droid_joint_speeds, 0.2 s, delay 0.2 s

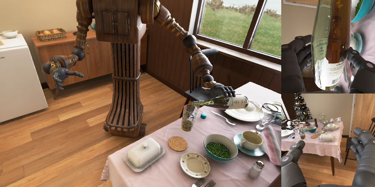R joints 14 11 88 95 -61 14, 642 -107 255, 50 86 2, 86 -50 -1, 110, tips 0 -65 145, 23 63 147, 0 63 147, -23 63 146. L joints -14 54 68 56 26 6, 548 722 168, 95 30 0, 1 -4 -100, 71, tips 0 49 144, 23 -40 146, 0 -40 146, -23 -40 146. Torso joints 785. Camera 1393 387 715, -83 -13 -55, -17 99 2

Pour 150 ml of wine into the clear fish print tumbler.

[0.00, 0.00, 0.00, 0.00, 0.00, 0.00, 0.12, 0.000, 0.000, 0.000, 0.000, 0.000, 0.000, 0.000, 0.000, 0.000, 0.000, 0.000, 0.000, 0.00, 0.00, 0.00, 0.00, 0.00, 0.00, 0.55, 0.000, 0.000, 0.000, 0.000, 0.000, 0.000, 0.000, 0.000, 0.000, 0.000, 0.000, 0.000, 0.000]
